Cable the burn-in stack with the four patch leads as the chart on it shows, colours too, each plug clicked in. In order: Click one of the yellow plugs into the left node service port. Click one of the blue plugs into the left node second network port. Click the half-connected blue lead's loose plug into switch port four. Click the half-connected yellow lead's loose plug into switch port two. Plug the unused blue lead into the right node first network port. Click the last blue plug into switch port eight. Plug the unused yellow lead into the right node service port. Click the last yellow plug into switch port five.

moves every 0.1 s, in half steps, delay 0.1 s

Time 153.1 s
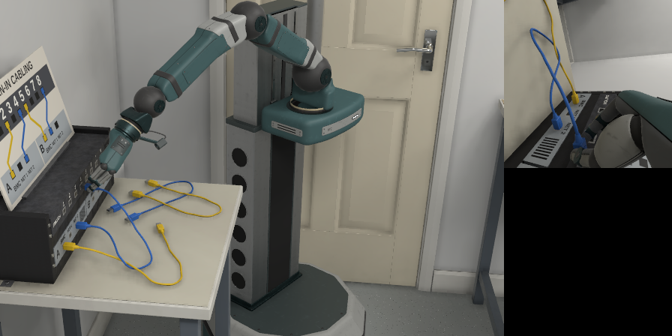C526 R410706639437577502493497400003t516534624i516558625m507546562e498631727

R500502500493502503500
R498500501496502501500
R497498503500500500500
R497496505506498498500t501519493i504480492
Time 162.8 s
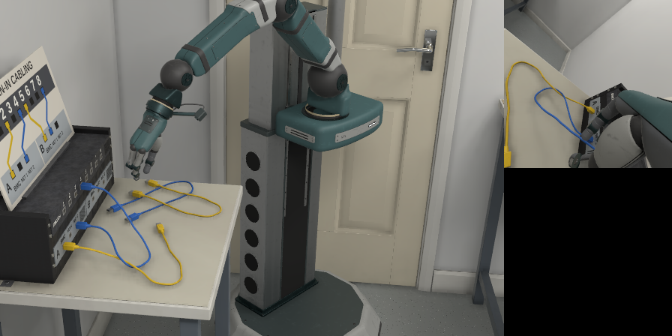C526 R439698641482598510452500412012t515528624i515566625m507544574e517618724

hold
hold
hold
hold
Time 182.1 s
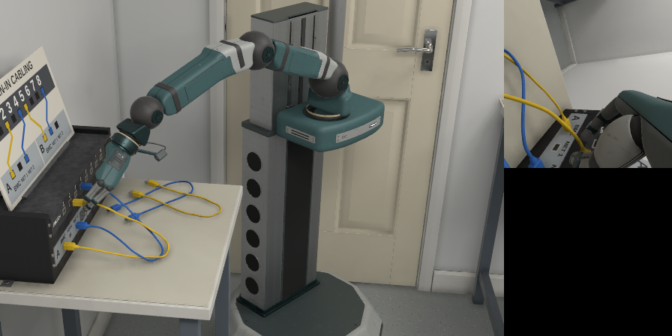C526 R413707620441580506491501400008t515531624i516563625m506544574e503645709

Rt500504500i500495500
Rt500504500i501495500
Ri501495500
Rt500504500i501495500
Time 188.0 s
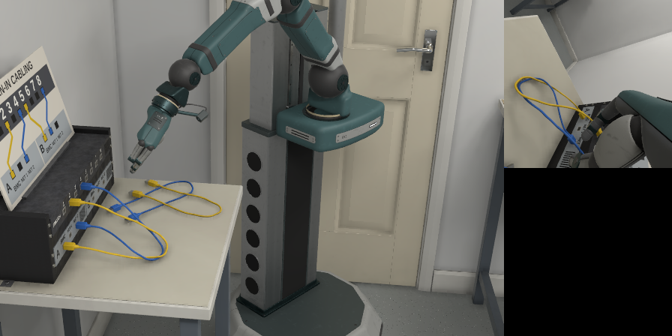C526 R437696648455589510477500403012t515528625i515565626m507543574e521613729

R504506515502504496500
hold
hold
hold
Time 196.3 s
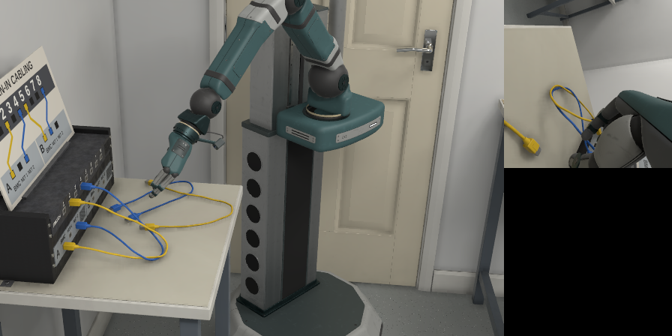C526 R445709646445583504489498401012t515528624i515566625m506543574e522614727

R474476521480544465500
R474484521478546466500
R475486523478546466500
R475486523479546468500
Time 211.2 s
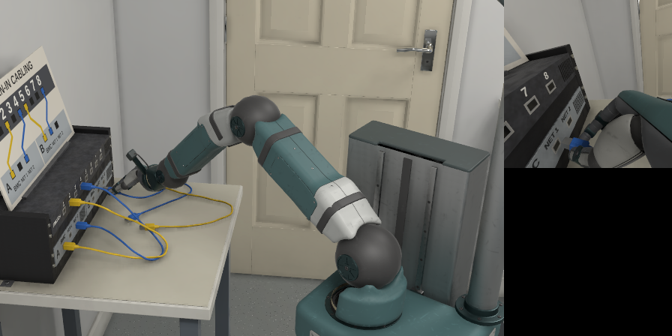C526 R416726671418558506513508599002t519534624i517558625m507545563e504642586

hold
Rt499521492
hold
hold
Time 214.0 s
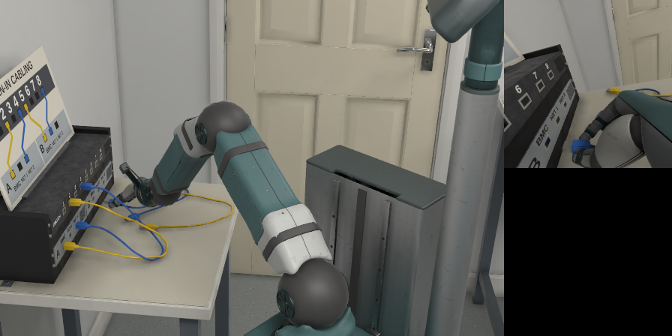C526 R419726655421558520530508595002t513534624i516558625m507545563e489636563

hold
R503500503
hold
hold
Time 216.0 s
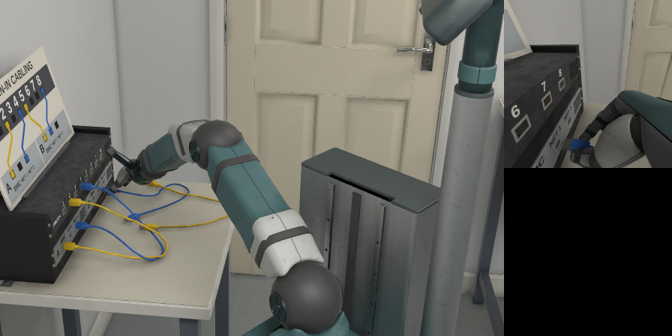C526 R416724670435574514520500598003t516534624i516558625m507545563e486647566

R494498499
R494498499500498500500
R494498499
R494498499
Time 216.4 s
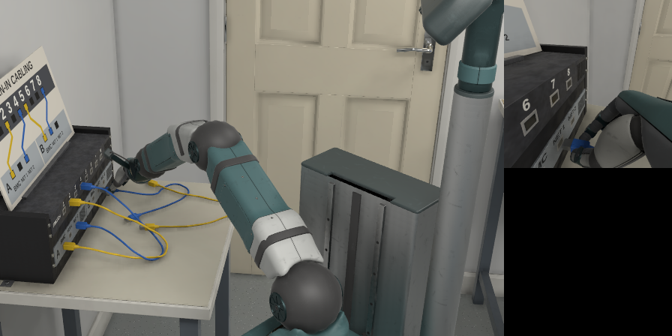C526 R414724670437576513516496599003t516534624i516558625m507545563e486647566

R494500499
R496500501
R497502503
R498502504497500500500
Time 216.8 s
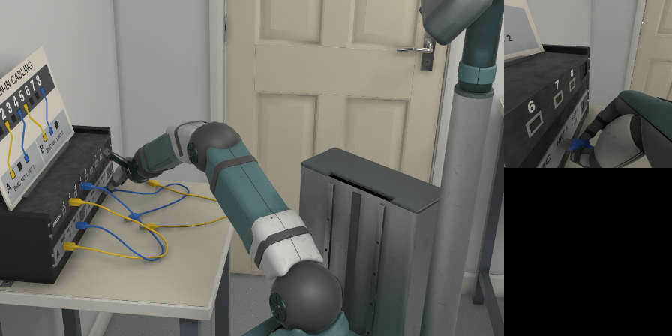C526 R413724670436576513516496599003t516534624i516558625m507545563e485648566

R500502503494502499500
R500500503493502501500
R500500503492502499500
R498498501493502498500
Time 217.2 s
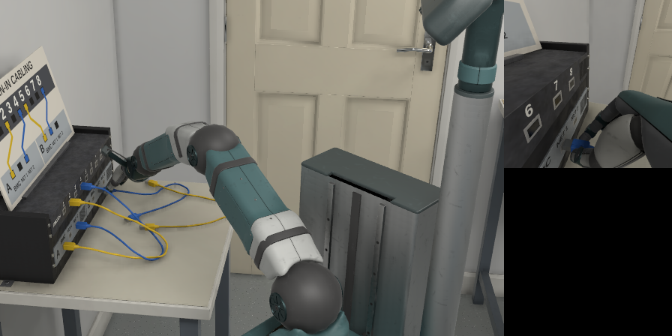C526 R413725671437577511517501598003t516534624i516558625m507545563e485649567

R497498500
R497498497503500500500
R496498495508498501500
R496498495514494502500
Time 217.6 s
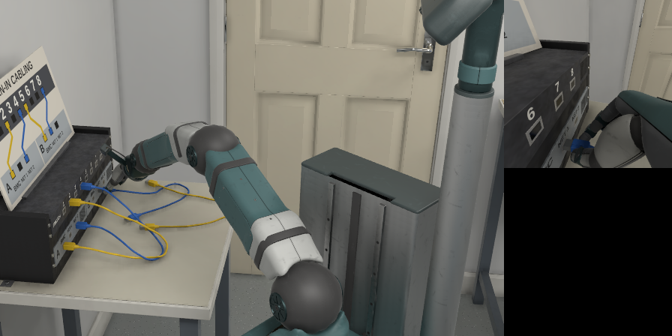C526 R413724670437577509517502598002t516534624i516558625m507545563e485650567

R496498495520494502500
R495500497517494502500
hold
R494500502492502499500
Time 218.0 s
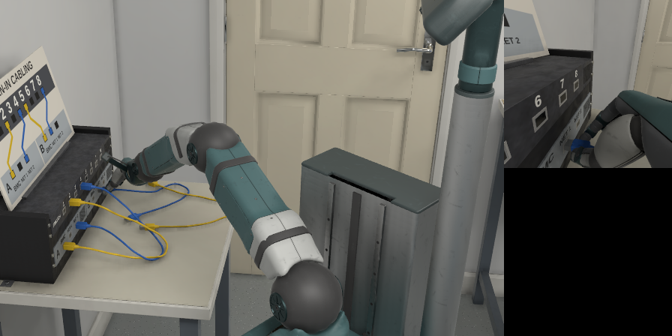C526 R412724670436575516513490599002t516534624i516558625m507545563e485648566

R493500503480506498500
R493500501487504500500
R496500498501500502500
R496498498506498501500
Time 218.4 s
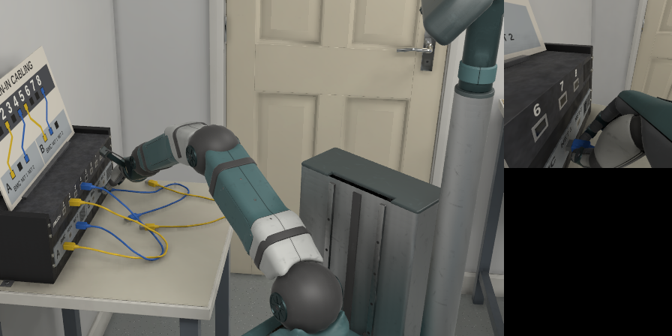C526 R412724670437576512516498599002t516534624i516558625m507545563e484649567

hold
hold
R499500498t502516494i503484494
Rt500506498i501495498
R499500498t500499500i500501500
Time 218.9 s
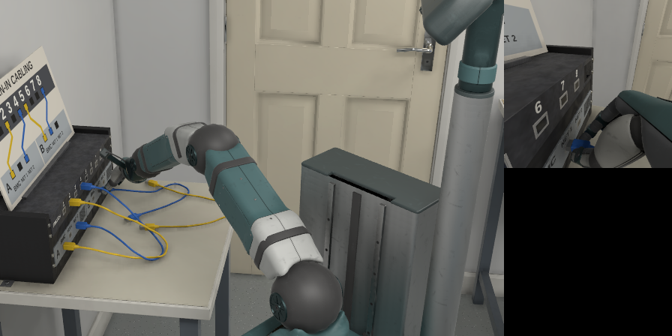C526 R412724670436576513515496599003t516534624i516558625m507545563e484649567

Rt500497500i499503500
Rt500496500i499503500
R502500499
R512502498500502500500
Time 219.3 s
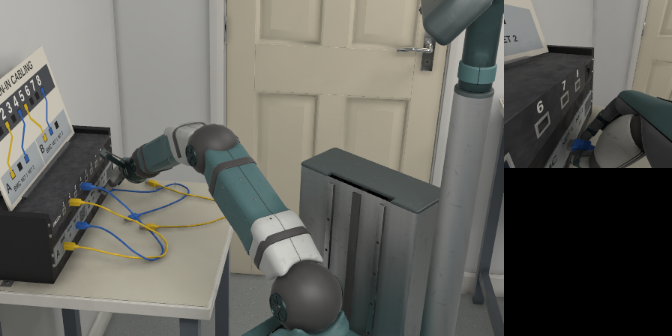C526 R412724670436576513515496599007t516532624i515562625m507545563e484649567

R520502497i500501500
R525502496500502500500t500499500m500500501
R525504496500504500500m500500502
R516502497
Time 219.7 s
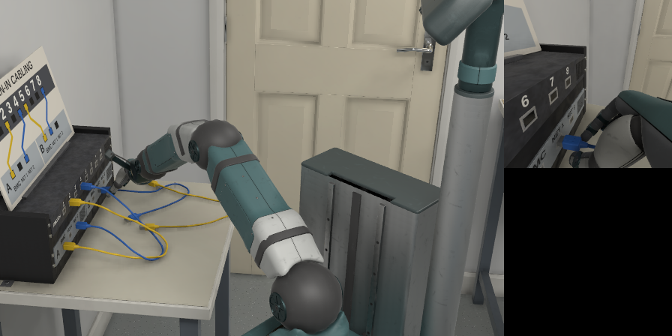C526 R416725669437576514516496599010t516530624i515563625m507545563e486647566

Rm500499505
Rm500500504
Ri500501500m500501505
Rt500504500i501495500m499500507
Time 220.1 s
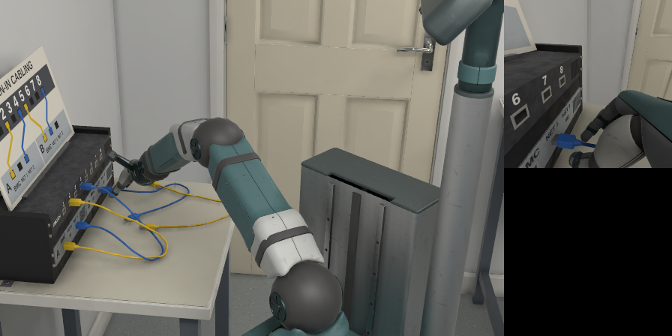C526 R417725669437576514517496598010t515529624i515564625m507544568e487645566

hold
Ri500495500
Rt499504500i500495500m500500501
Ri500495500
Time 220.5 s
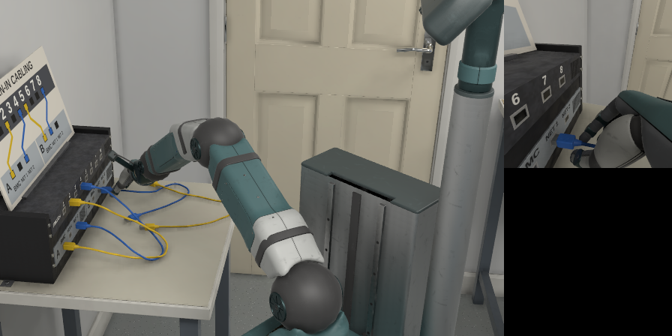C526 R417725669437576514517496598004t516533624i516559626m506544574e487645566

Rt500504500i501494500
Rt500504500i501494499
Rt500504500i501494499
Rt500504500i501494499
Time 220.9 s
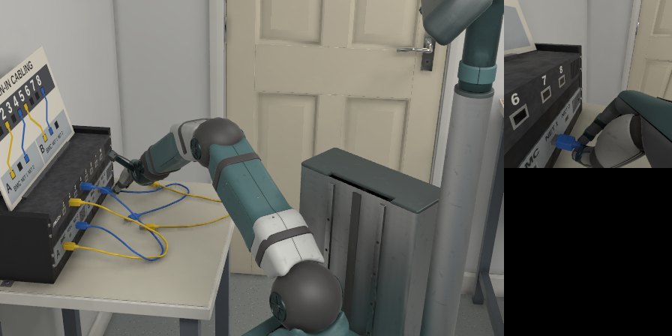C526 R417725669437576514517496598000t515537624i517554626m506544574e487645566

Rt500504500
R498500501t500506500i501494499
R496500501t500507500i500498500
Rt500505499i500495499
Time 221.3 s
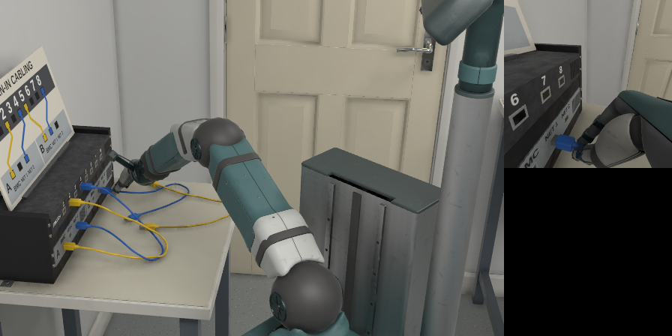C526 R417725669437576514517496598000t515538625i517553626m506544574e487645566

R492500499500498500500t501509497i501490497m500500499
R487500500t502512495i503484494m500500497
R486500501t502514495i503484494
R484498503m500500497
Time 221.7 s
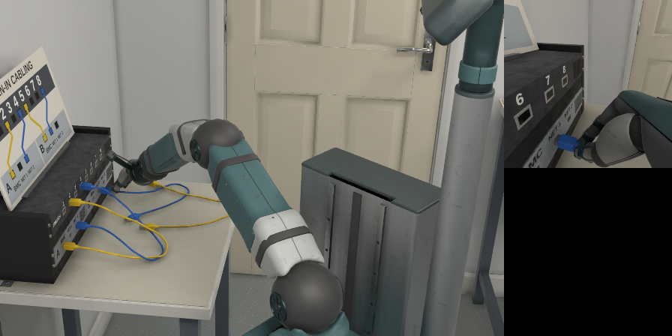C526 R416725669437576514517496599000t514541625i517552626m506544573e486646566

R484500503500498500500m500500497
R481502502m500500497
R479498499m500500497
R480496498500498500500m500500497
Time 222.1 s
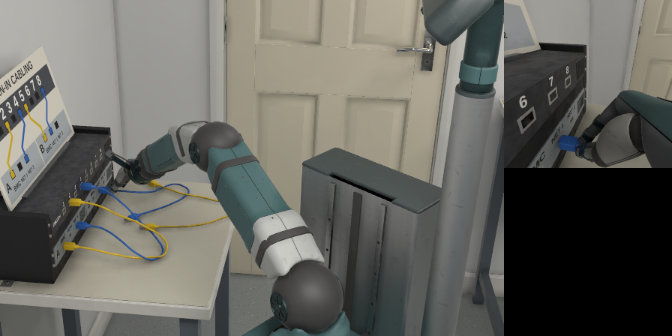C526 R415725670437576513516497599000t512541625i518551626m506544569e485648567

R483498498m500500497
R482500499m500500497
R479500499m500500497
R479498496
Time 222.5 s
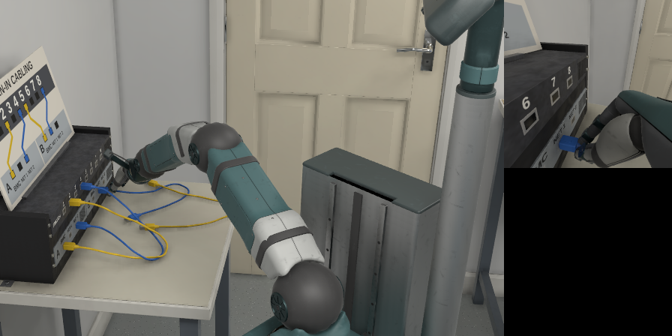C526 R414725670437576513516497599000t512540625i517551626m506544565e485648567

Rm500501498
hold
hold
R484498500t504512496i502488496m500500501
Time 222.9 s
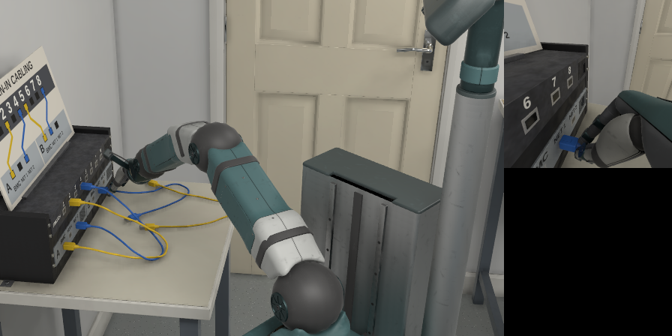C526 R414725670437576512516497599000t512540625i517551626m506545563e485648567

R489498499t504503498i500498499m500499505
R492498496t503493499i498509500m500498508
R493498495t503491499i498517501m500500506
R496496495501500502500t503490500i497520501m500500506
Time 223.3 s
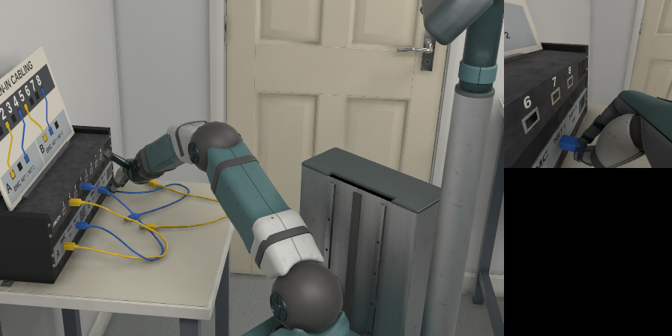C526 R414725670437576513516497599000t513538624i517551626m506544567e485648567

R504488499i499514498m500500502
R531460493501504502500t500497500i499510498m500500502
R558432479500506500500i500499499m500500502
R567418459500508503500t499501500i500496501
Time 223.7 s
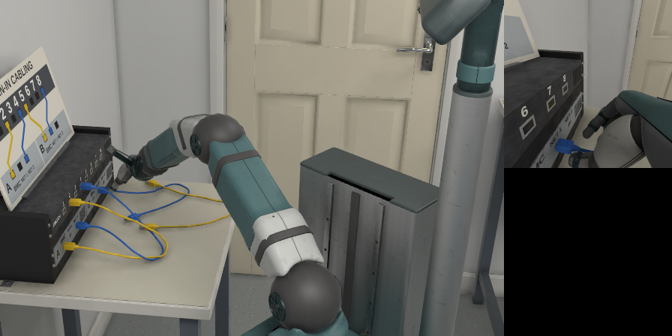C526 R417721669436576514517496598013t516529624i515569624m506544572e487643565

R563422441499508506500
R554434423501506507500i500496500
R541446408502504509500i500498500
R516468395502500512500
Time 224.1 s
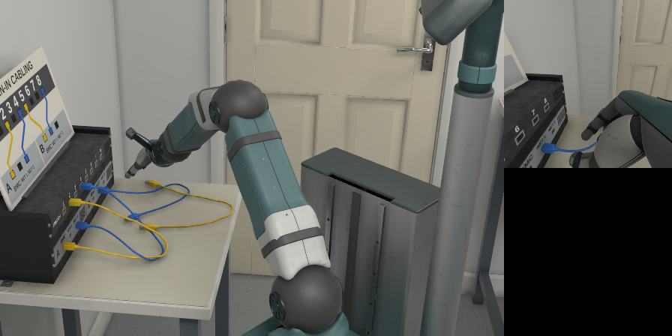C526 R432703655434572519523496597010t515529624i515565625m506544574e496623553

R492490385500496513500
R482502381500494513500
R482504381501494514500
R480504380500492516500
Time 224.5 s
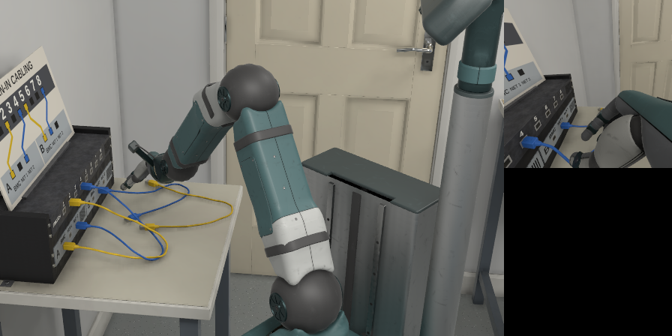C526 R432700630426565518521497598010t515529624i515565625m506544574e500611539

R476508381498490514500
R467522395499488511500
R454540417499488511500
R444558453498488507500
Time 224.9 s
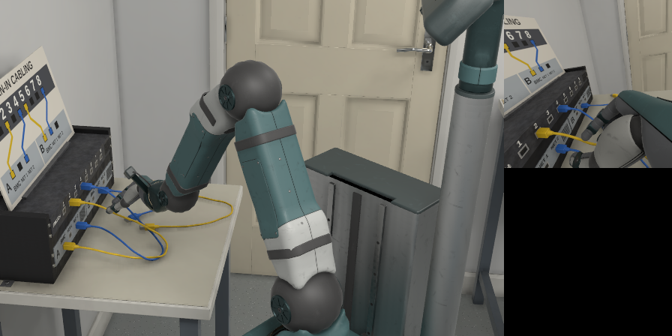C526 R428702609420558514516498599010t515529624i515565625m506544574e501606530

R441566484498490501500
R449560497500492500500
R460548499500494500500
R478526498
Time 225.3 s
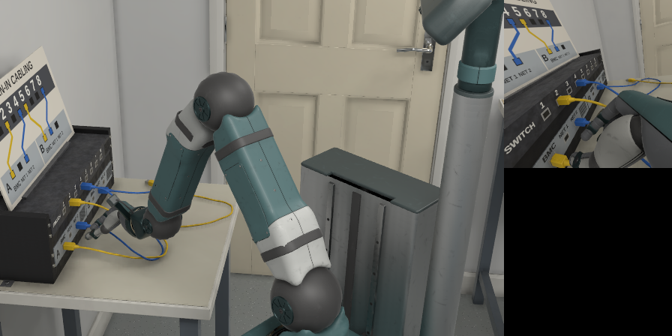C526 R416716603418556507508499600010t515529624i515565625m506544574e490613537

hold
hold
hold
R488516502500498500500
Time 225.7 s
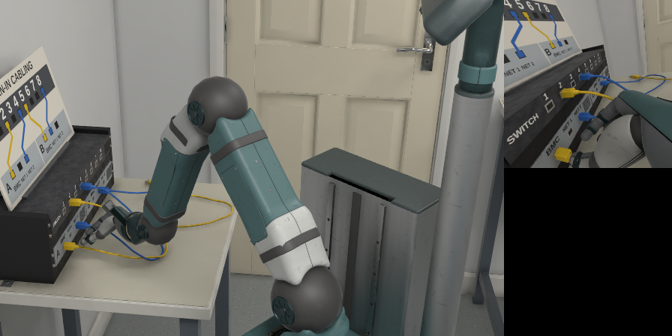C526 R414718603417556506507500600010t515529624i515565625m506544574e488616538

R480530503
R480532503
R488526502
R496514501500500500500
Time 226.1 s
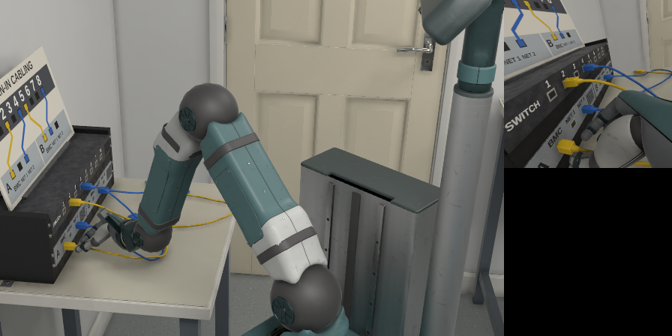C526 R410723604417556505506500600010t515529624i515565625m506544574e484620541

hold
hold
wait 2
Rt500504500i500495500
hold
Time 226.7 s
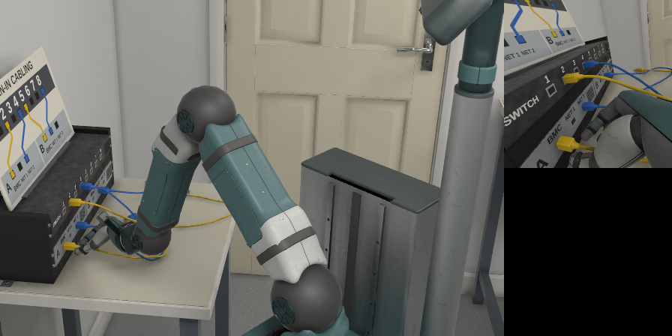C526 R410725604417556505506500600010t515529624i515565625m506544574e483621542

Rt500504500i500495500
Rt500504500i501494500
Rt500504500i501495500
Rt500504500i501494500
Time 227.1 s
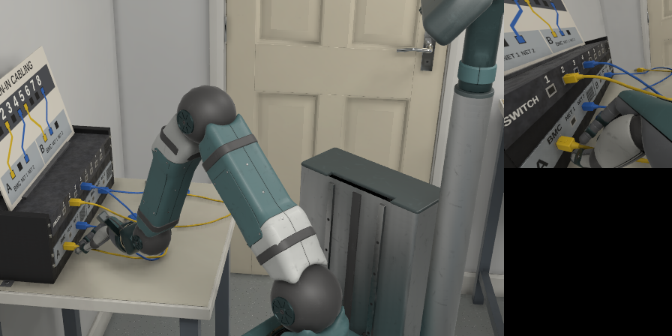C526 R410725604417556505506500600002t515534624i516558626m506544574e483621542

Rt500504500i501494500
Rt500504500i500494499
Rt500505500i501493499
Rt500506500i501493498
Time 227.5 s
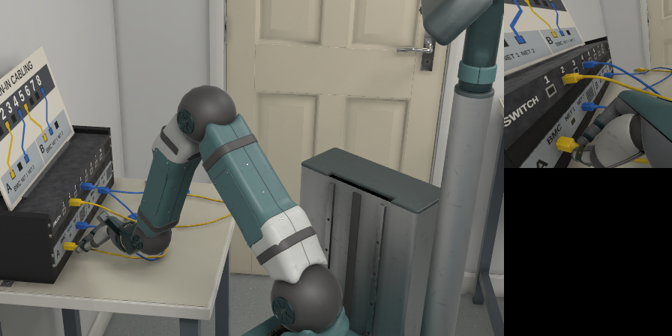C526 R410725604417556505506500600000t515537625i516554626m506544574e483621542

Rt501503499i501495499
R497500500t501509497i502490497m500500499
R494500499t501513495i502485495m500500497
R493500501t501515495i502484494
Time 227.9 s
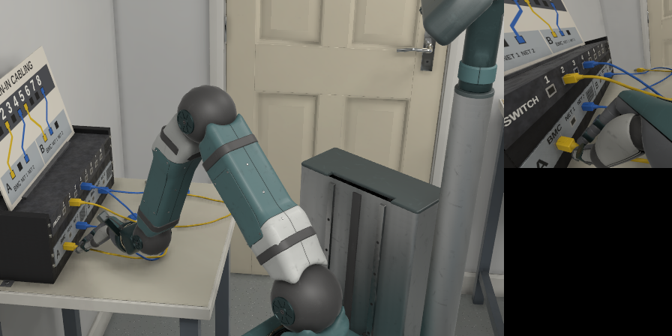C526 R410725604417556505506500600000t515538625i517553626m506544574e483621542

R490500500500498500500m500500497
R486500501m500500497
R484500503i503484494m500500497
R483500504m500500497
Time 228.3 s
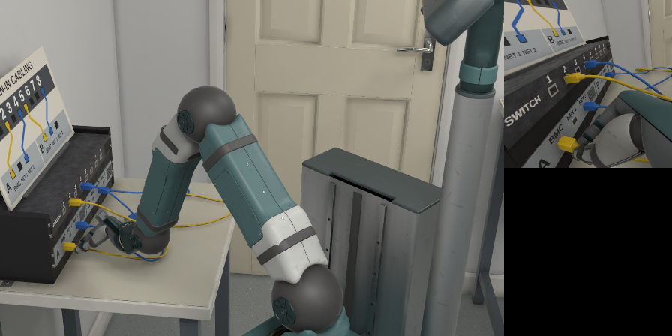C526 R409725604418556504505500600000t515538625i516553626m506544570e483621542

R483502504m500500497
R480500501501498502500m500500497
R479498499m500500497
R478500502m500500497
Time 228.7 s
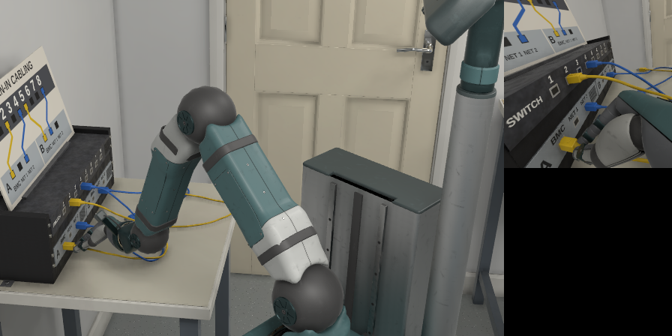C526 R408725604417556504505500600000t514539625i516553626m506544566e482622542

R477502503
Rm500501498
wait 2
R481502502t502512496i502486495m500500501
R486502501t502503498i501496498m500499505
R489502499t501493500i499508500m500498508
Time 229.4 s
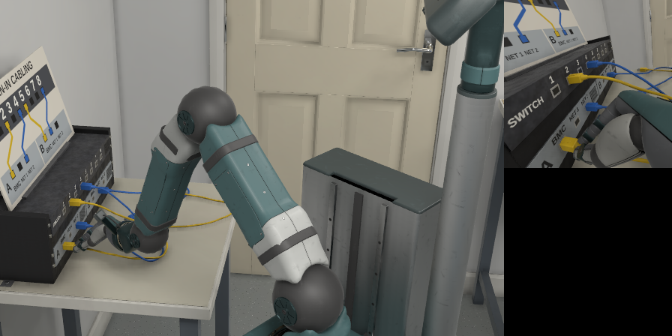C526 R408725604417556504505500600000t514539625i516554626m506545563e482622542

R492502499t502489500i499511499m500500506
R497500500500500500500t502487501i499512499m500500503
R506492501t500493500i499513499m500500502
R538466500500506500500i499510500m500500502
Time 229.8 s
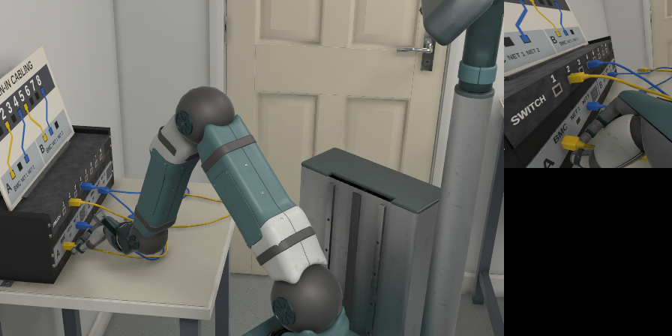C526 R408725603417556504505500600007t515530625i516561625m506544570e482621542

R571438499500510500500i500502501m500500502
R581416499500512500500i500498501m500500502
R572410506500510497500i500496500m500500502
R552422533502504480500i500497500
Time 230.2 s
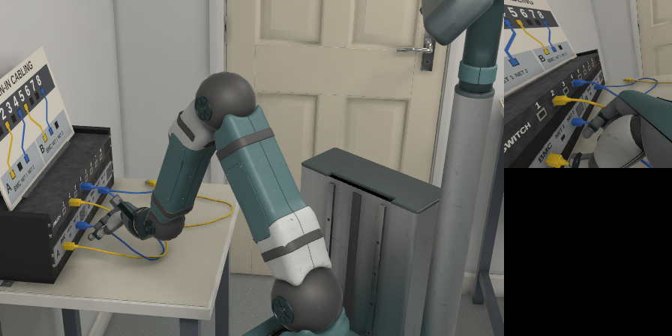C526 R418715604418556508510500600014t515528624i515569625m506544572e493612535

R533438563506494462500
R513460590504484448500t500501500m500500501
R500478602504476441500
R495486609502470439500
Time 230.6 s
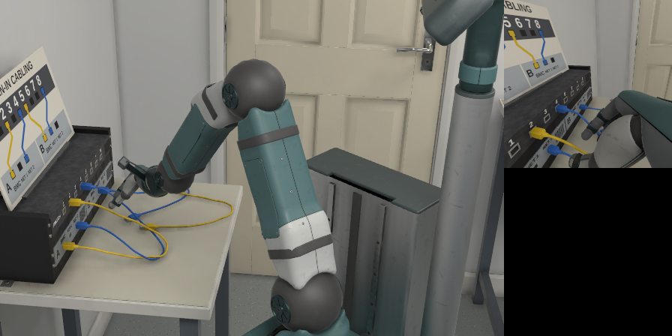C526 R428700616434574509507494600012t515528624i515566626m506544574e502606530

R497488608500468443500
R498490599498468450500
R499490585497470458500
R499494550498482476500
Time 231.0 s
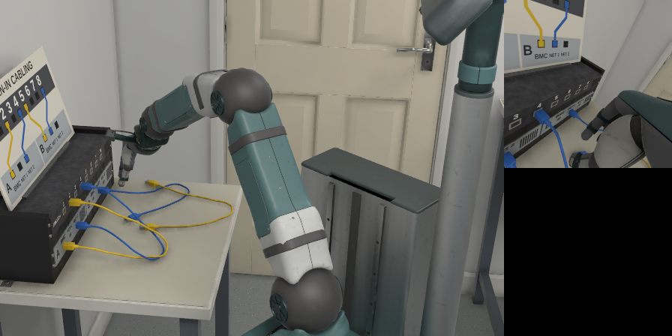C526 R428698638470595497480496598011t515528624i515566626m506543574e497615544

R501496517499494493500
hold
hold
B499500500
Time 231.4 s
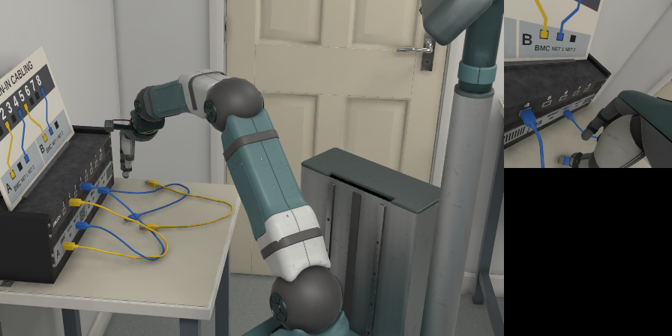C526 R428698644481598494472500596011t515529624i515566626m506543574e494620549

B490500502
B475500504
B464500507
B462500508
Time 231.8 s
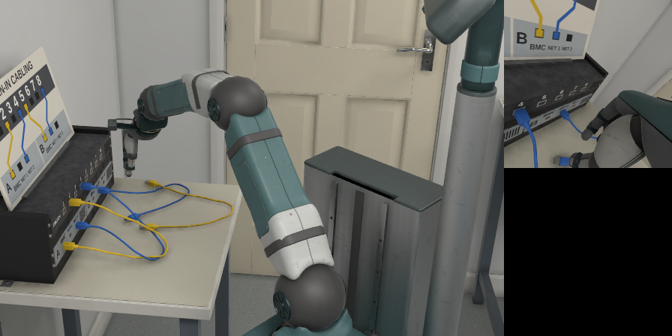C526 R430697646480598495472500596011t515529624i515566626m506543574e498620552

B470500507
B486500505
hold
hold
